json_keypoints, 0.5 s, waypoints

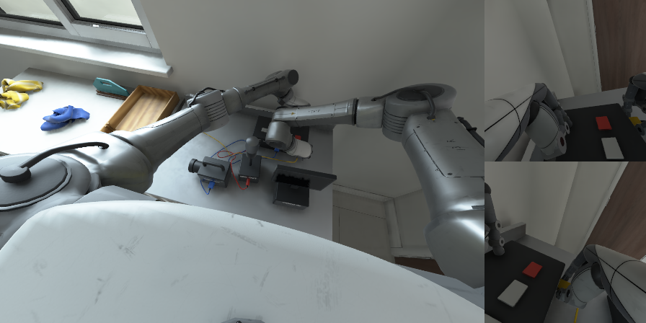R 551 -139 47, 29 -7 -95, -3 -100 6, 6, tips 16 36 134, 17 66 135, 7 49 67, -11 46 60. L 686 -122 88, -27 -24 -93, -32 93 -15, 0, tips 23 -48 87, 19 -51 134, 7 -47 80, -11 -43 72. Base. Head 15 62. Camera 112 17 691, 45 12 -88, 25 -97 0
{"right": {"points": [516.5, -130.3, 161.3, 551.7, -125.7, 45.9, 551.0, -151.5, 47.6], "thumb": [16.1, 35.6, 134.4], "index": [16.6, 66.2, 135.1], "middle": [7.2, 49.3, 67.5], "ring": [-10.8, 46.4, 60.2]}, "left": {"points": [717.8, -92.5, 199.9, 682.6, -112.2, 86.4, 689.1, -130.9, 89.4], "thumb": [22.5, -47.8, 86.9], "index": [18.7, -50.5, 134.1], "middle": [6.6, -46.9, 80.2], "ring": [-11.2, -43.1, 71.8]}, "base": [0.0, 0.0, 0.000], "head": [0.253, 1.083]}

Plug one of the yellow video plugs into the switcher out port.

{"right": {"points": [515.2, -130.7, 160.3, 550.6, -128.9, 45.2, 550.1, -148.8, 46.5], "thumb": [17.1, 63.6, 123.4], "index": [21.7, 37.1, 122.2], "middle": [7.2, 49.2, 67.6], "ring": [-10.8, 46.4, 60.3]}, "left": {"points": [715.8, -93.2, 180.3, 679.0, -112.0, 67.2, 685.6, -130.7, 70.0], "thumb": [22.6, -48.8, 87.5], "index": [15.9, -63.7, 137.7], "middle": [6.6, -46.8, 80.2], "ring": [-11.2, -42.8, 72.3]}, "base": [0.1, -0.6, 0.000]}
